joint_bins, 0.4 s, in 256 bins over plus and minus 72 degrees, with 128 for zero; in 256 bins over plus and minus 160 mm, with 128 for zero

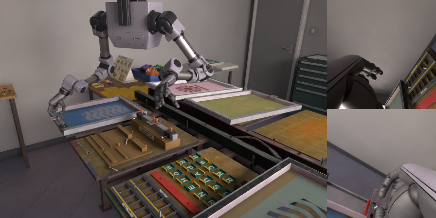R joints -25 12 110 -18 -59 53, 327 -388 58, 1 1 -100, 77 -64 0, 7, tips 15 31 108, 22 62 109, 5 43 74, -11 40 66, -27 38 59. L joints -24 35 132 -11 -51 4, 427 413 282, 42 53 -74, -90 36 -26, 96, tips 15 12 123, 26 -105 124, 5 -106 125, -16 -106 122, -40 -102 103. Torso joints 707. Base. Camera 1361 842 668, -84 -40 -36, -43 90 0

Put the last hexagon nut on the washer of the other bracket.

127 131 141 132 116 126 18 128 128 128 128 128 128 128 128 129 128 128 128 128 128 128 128 128 128 128 128 128 255 128 128 128 128 128 128 128 128 128 128 128 128 128 128 128 128 128 128 128
